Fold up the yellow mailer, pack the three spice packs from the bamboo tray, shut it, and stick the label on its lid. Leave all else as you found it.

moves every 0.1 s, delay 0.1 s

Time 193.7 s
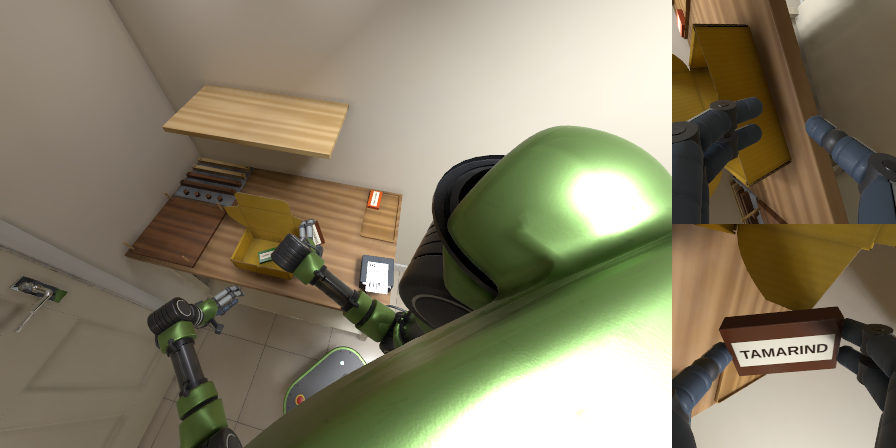C557 R478679354503553585465421550080t500451645i512548646m488548646e541657271 L413712311549561562453579460033t500526646i512475647m488475647e444656213 E463556

R478508498496479487500
R478509499496479487500
R477509501496480487500
R477510501495480487500
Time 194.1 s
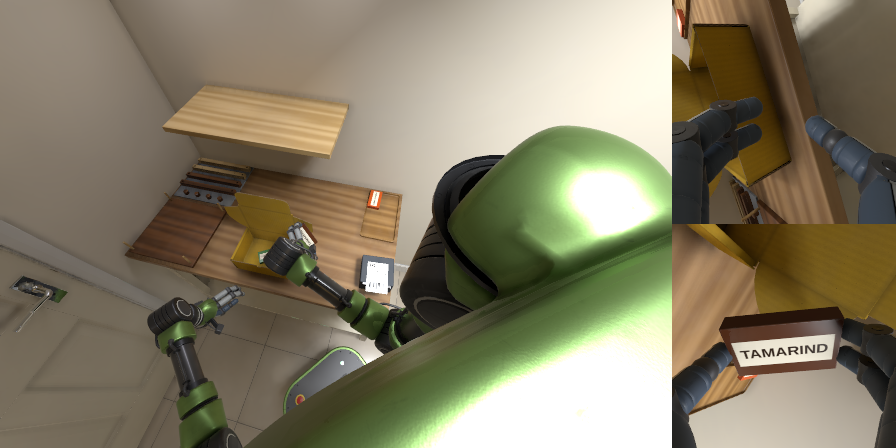C557 R470682353490557582442430542080t500451645i512548646m488548646e538657273 L413712311549561562453579460033t500526646i512475647m488475647e444656213 E463556

R477510503495480487500
R477511503494480487500
R477511504495481486500
R476511504494481486500
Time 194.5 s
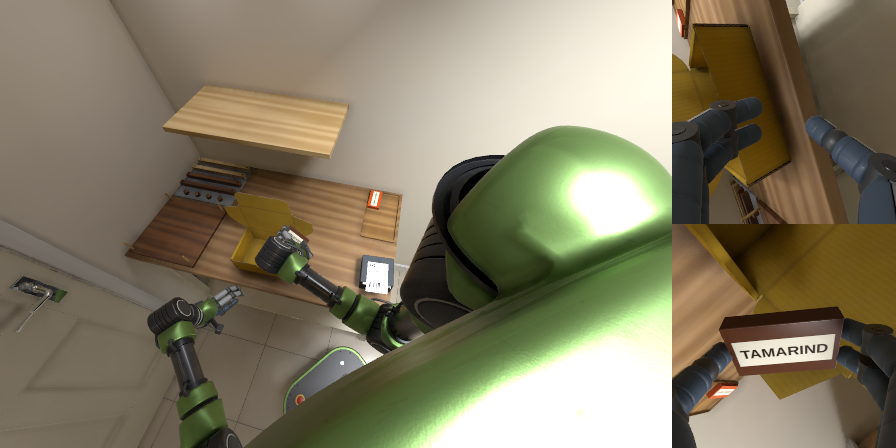C557 R463685354482563576425441531080t500451645i512548646m488548646e534657275 L413712311549561562453579460033t500526646i512475647m488475647e444656213 E463556

R476510504494481485500
R476510504493482485500
R476510504493482485500
R476510504493483485500
